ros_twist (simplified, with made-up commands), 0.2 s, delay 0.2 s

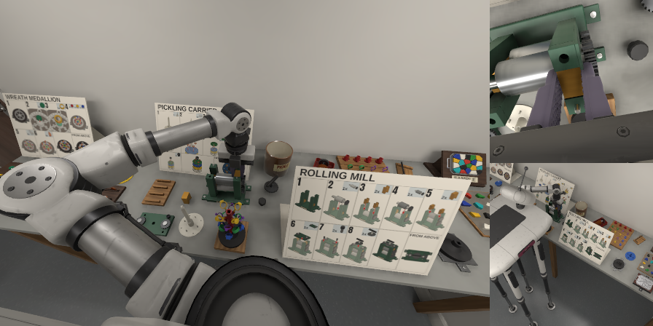R 625 94 1011, 0 0 -100, 2 -100 0, 20. Base. Head 9 46. Camera 250 12 1458, 69 10 -72, 15 -99 0

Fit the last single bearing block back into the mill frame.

twist: {linear: {x: 0.001, y: 0.000, z: 0.015}, angular: {x: 0.00, y: 0.00, z: 0.00}}
gripper: {position: 0.032}
cmd_vel: {linear: {x: 0.000, y: 0.000}, angular: {z: 0.00}}
head: {pan: 0.00, tilt: 0.00}
